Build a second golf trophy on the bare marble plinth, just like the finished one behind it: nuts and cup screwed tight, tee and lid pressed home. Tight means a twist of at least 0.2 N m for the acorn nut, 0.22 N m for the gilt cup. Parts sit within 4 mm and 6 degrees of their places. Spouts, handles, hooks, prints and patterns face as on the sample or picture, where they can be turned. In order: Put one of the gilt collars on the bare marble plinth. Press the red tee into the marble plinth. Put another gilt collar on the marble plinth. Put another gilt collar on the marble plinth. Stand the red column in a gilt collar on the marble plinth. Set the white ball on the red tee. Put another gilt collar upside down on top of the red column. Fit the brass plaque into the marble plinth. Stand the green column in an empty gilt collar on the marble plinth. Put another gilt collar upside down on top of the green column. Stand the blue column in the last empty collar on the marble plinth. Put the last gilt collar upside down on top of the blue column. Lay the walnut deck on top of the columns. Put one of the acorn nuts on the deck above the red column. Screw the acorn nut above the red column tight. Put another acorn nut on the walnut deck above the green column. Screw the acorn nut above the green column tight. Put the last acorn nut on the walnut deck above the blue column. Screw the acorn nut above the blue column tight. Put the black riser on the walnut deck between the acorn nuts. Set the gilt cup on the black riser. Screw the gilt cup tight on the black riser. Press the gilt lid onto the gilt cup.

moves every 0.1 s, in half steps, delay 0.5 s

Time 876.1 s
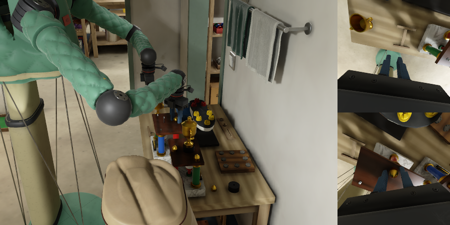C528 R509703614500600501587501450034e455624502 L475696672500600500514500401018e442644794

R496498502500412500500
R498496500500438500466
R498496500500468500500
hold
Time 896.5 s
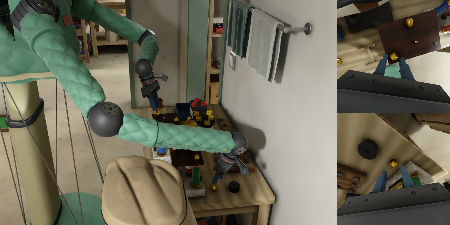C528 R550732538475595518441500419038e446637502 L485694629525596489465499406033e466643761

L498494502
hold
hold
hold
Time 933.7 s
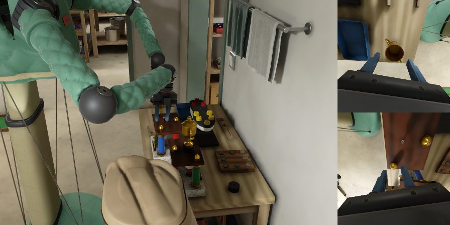C528 R492691594491599488589514544038e443617488 L485714711500600500400500503074e440607817

R498490500510436497500
R496492498508444498500
R496494498506458498500
R496496498504472498500
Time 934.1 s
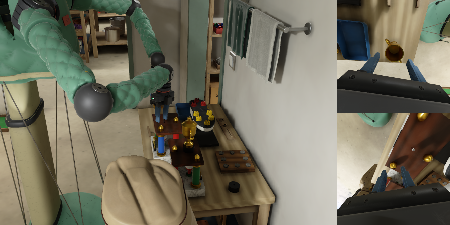C528 R492690594495600493563509578038e441614486 L485714711500600500400500503074e440607817

R496498500502484498500
R496498500502492498500
hold
hold
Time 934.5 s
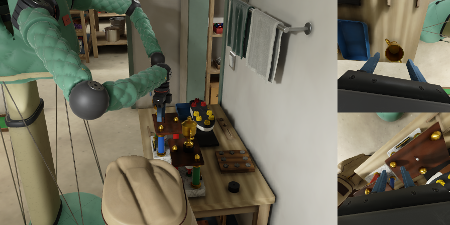C528 R492689593499600499520502598038e438611482 L485714711500600500400500503074e440607817

hold
R498516500e513504511
R498536500
R498544500
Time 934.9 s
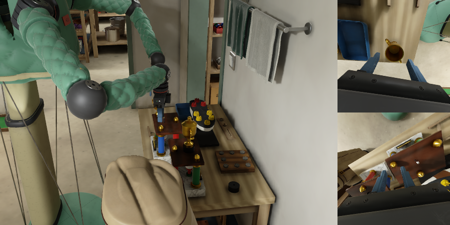C528 R491689593500600500512500599038e437610481 L485714710500600500400500503074e440607817

R496544500
R496536500
R498524500
R498516500
R498508500
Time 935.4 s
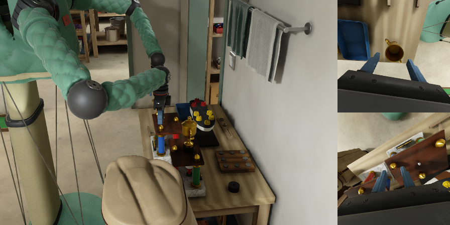C528 R492694593500600500513500599038e438612482 L485714711500600500400500503074e440607817

hold
hold
R498498500500500500462
hold
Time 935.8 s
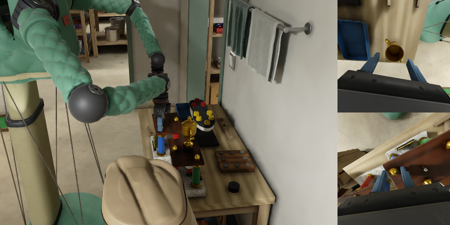C528 R491701593500600500513500599038e437614483 L485714710500600500400500503074e440607817

hold
hold
hold
hold
hold
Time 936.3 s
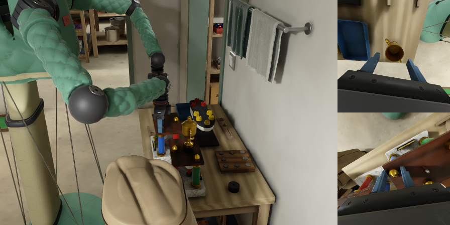C528 R491703593500600500513500599038e437615483 L485714711500600500400500503074e440607817

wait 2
R498500500500508500500
R498500500500548500500
R498500500500590500500
R498500500500612500500
R498500500500618500500e494526508
R498500500500616500500
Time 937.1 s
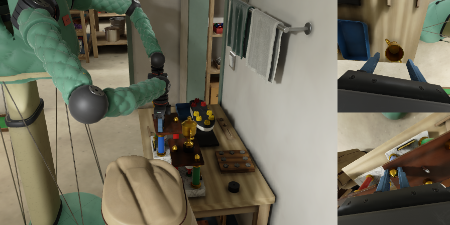C528 R491703593500600500513500599023e437615483 L485714710500600500400500503074e440607817

R498500500500614500500
R498500500500614500500
R498500500500616500500
R498500500500618500500e492528508
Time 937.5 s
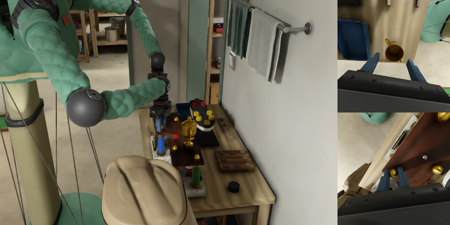C528 R491703593500600500563500577023e435619483 L485714711500600500400500503074e440607817

R496500500500616500500
R496500502500616500500
R496500502500614500500
R498500502502614500500
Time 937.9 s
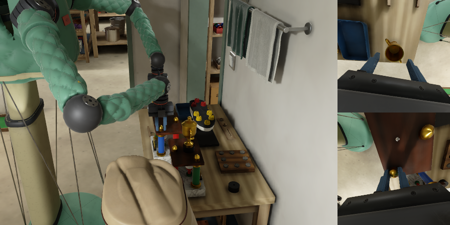C528 R491703593500600500600500503023e432624484 L485714711500600500400500503074e440607817

R498500502500616500500e491532513
R498500502500618500500
R498500502500616500500
R498500502500618500500
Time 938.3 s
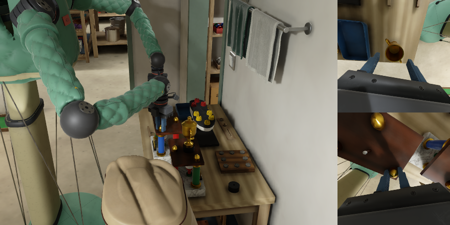C528 R491703593500600500566500425023e428629485 L485714711500600500400500503074e440607817

R498500502500616500500e485542519
R498500502500616500500
R498500502500612500500
R498500502500592500500e489536521
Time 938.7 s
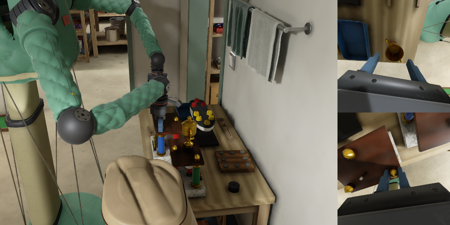C528 R491703593500600500476500403023e424638487 L485714710500600500400500503074e440607817

R498500502500568500510
R498500502500536500500
R498500502500512500500
hold
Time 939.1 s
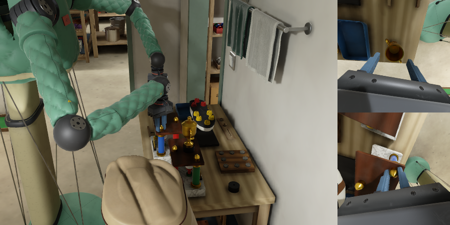C528 R491703593500600500411500455023e419646490 L485714710500600500400500503074e440607817

R498498500500492500500
R498498500500454500500
R498496500500412500500
R498496500500394498500e531462488
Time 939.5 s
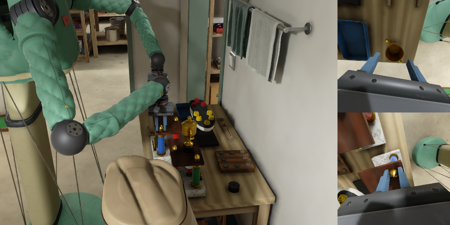C528 R491703593500600500400500495033e417649491 L485714711500600500400500503074e440607817

R496496498500390500500
R496496498500390500500
R498496500500390500500
R498498498500390500500
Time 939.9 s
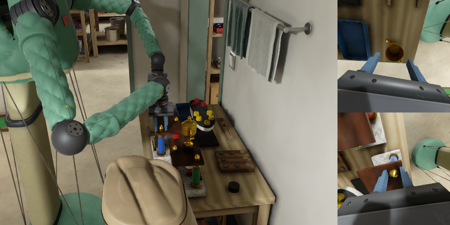C528 R491704593500600500402500481033e418648491 L485714711500600500400500503074e440607817

R498496498500392500500e524470497
R498496500500390500500
R498496500500392500500
R498498500500390502500
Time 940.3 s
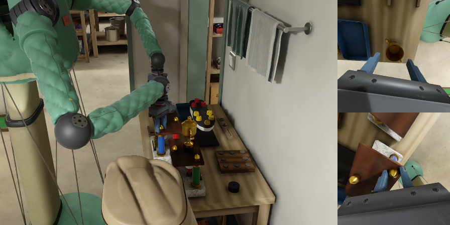C528 R491703593501600500455500411033e424638487 L485714711500600500400500503074e440607817

R498496500500390500500e526474502
R498496500500388500500
R498496500500392500500
R498498500500390500500
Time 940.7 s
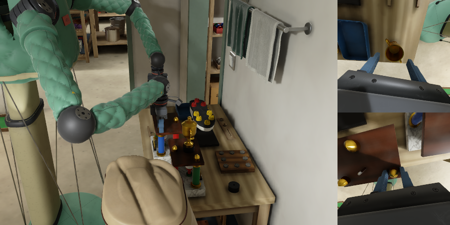C528 R491703593501600500525500403033e426633485 L485714710500600500400500503074e440607817

R498498500500390500500
R498496502500390500500e526476504
R498496502500392500500
R500496500500412500500
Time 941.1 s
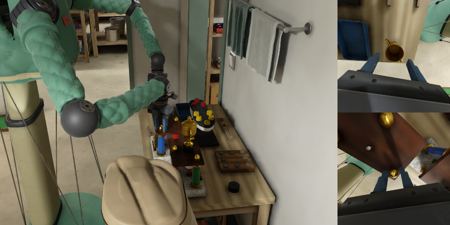C528 R491703593500600500593500462033e431625484 L485714710500600500400500503074e440607817

R498498500500438500467
R498498500500466500500
R498496500500490500500
hold
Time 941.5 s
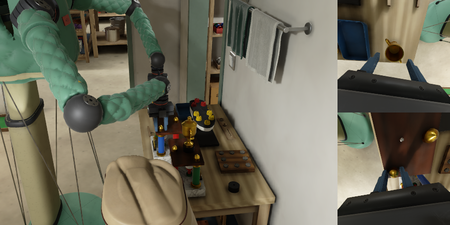C528 R491703593500600500595500532033e433622484 L485714710500600500400500503074e440607817

hold
hold
R498496500500546500500
R498496500500592500500
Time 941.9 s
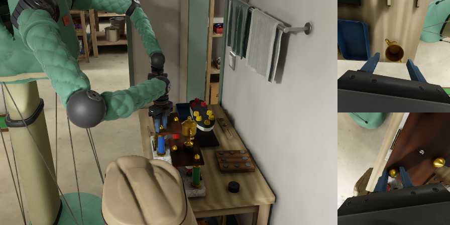C528 R491703593499600500568501573024e435619484 L485714711500600500400500503074e440607817

R498496500500608500500
R498496500500610500500e494522508
R498496500500608500500
R498496500500612500500
R498496500500610500500
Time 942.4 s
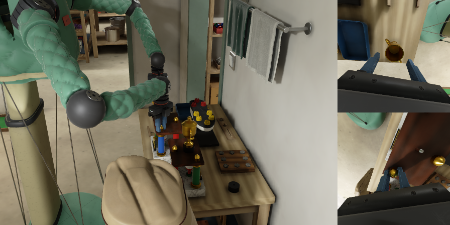C528 R491703593499600500583501556023e434621484 L485714711500600500400500503074e440607817

R498496500500610500500
R498496500500610500500e493528510
R498496502500612500500
R498496502500612500500
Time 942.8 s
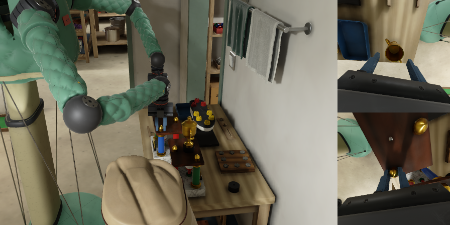C528 R491703593500600501598501478023e431626484 L485714711500600500400500503074e440607817

R498496502500612500500
R498496502500608500500e493530514
R498496502500610500500
R498496502500610500500
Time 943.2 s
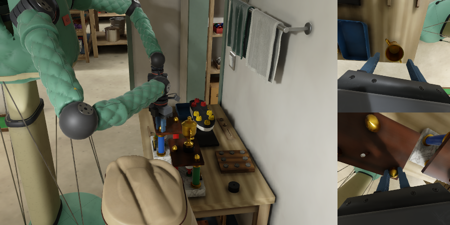C528 R491703593500600501559501419023e428630485 L485714711500600500400500503074e440607817

R498496502500612500500
R498496502500612500500e489538519
R498496502500606500500
R498496502500588500500
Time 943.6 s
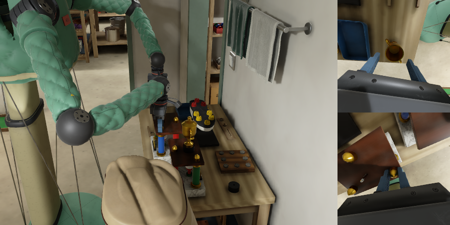C528 R491703593501600500470501404023e423638487 L485714710500600500400500503074e440607817

R498496502500562500510
R498496502500534500500
hold
hold
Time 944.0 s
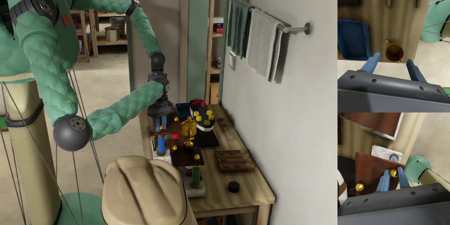C528 R491703593501600500409500458023e419645489 L485714710500600500400500503074e440607817

R498498500500492500500
R498498500500454500500
R496498498500412500500e525468490
R496496498500392500500
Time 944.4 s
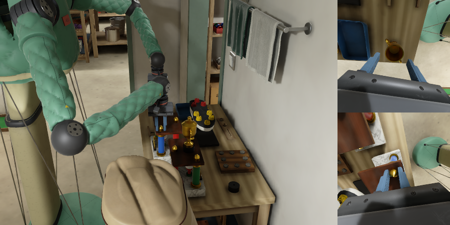C528 R491703593501600499400500495033e417649491 L485714710500600500400500503074e440607817

R498496498500390500500
R498496500500392500500
R498496500500388500500e530466494
R498498500500390502500
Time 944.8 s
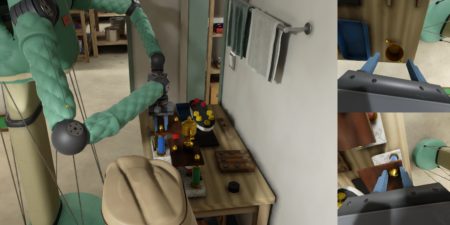C528 R491703593500600500402500482033e418648490 L485714711500600500400500503074e440607817

R498498498500392502500
R496498500500390500500
R498496500500392500500
R498496500500392500500e524472499
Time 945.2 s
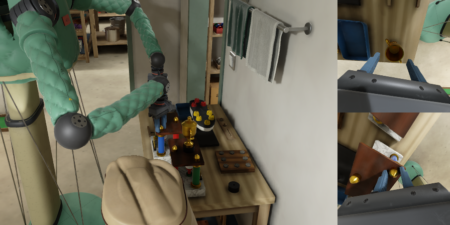C528 R491703593501600500455500411033e424637486 L485714710500600500400500503074e440607817

R498496500500392500500
R498496500500392500500
R500498500500390500500
R500498500500390500500
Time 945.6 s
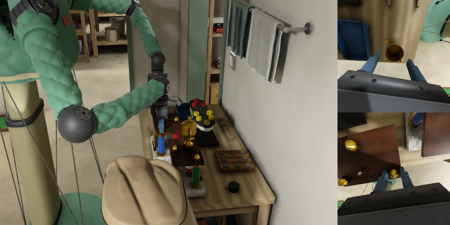C528 R491703593500600500526500403033e427633485 L485714711500600500400500503074e440607817

R498498500500390500500
R498496500500390500500e524476505
R498496500500392500500
R498496502500414500500
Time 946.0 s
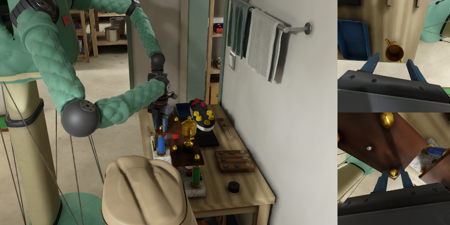C528 R491703593500600500593500462033e431625484 L485714710500600500400500503074e440607817

R498498502500438500500
R498498500500466500500
hold
hold
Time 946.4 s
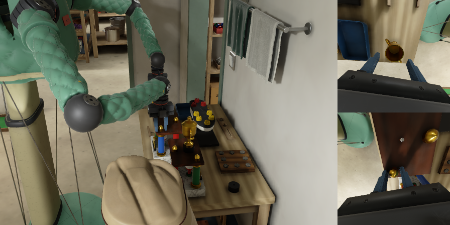C528 R491703593500600500594500534033e434621484 L485714710500600500400500503074e440607817

R496496500500500500467
hold
hold
hold
